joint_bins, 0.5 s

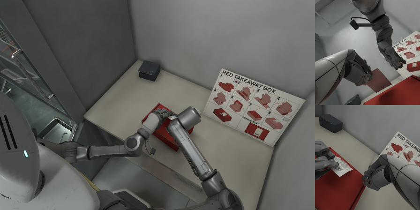R joints 36 38 -47 114 26 -83 61, 627 -147 941, -6 7 -100, 100 5 -5, 0, tips 18 44 134, 25 55 135, 7 54 135, -11 55 131. L joints 12 9 -52 94 -79 -50 90, 589 -41 968, 85 -9 -52, -52 6 -85, 0, tips 18 -44 133, 25 -56 135, 7 -57 135, -12 -50 131. Torso joints 810. Base. Camera 119 -300 1827, 48 32 -82, 53 -85 -2

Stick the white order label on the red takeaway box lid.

128 128 128 128 128 128 128 0 128 128 128 128 128 128 128 128 128 128 128 128 129 129 125 122 125 127 136 1 128 128 128 128 128 128 128 128 128 128 128 128 128 128 128 128
